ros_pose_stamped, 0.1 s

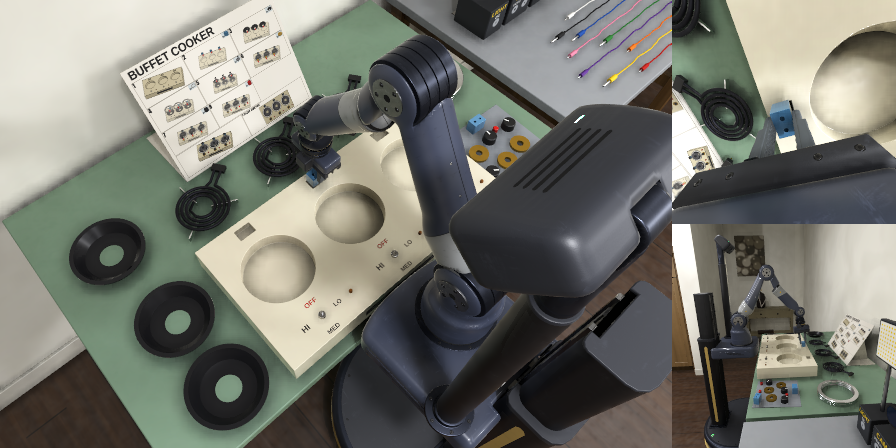R 505 -13 108, 12 -7 -99, -99 -2 -12, 26. Base. Camera -62 429 1118, 37 -33 -87, -66 -75 0
pose: {position: {x: 0.5051, y: -0.0130, z: 0.1081}, orientation: {x: -0.710, y: 0.700, z: -0.067, w: 0.018}}
gripper: {position: 0.0256}
base: {forward: 0.0000, left: 0.0000, turn_left: 0.000}

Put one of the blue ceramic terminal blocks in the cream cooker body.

pose: {position: {x: 0.5019, y: -0.0100, z: 0.1070}, orientation: {x: -0.711, y: 0.700, z: -0.063, w: 0.018}}
gripper: {position: 0.0161}
base: {forward: 0.0001, left: 0.0001, turn_left: 0.000}
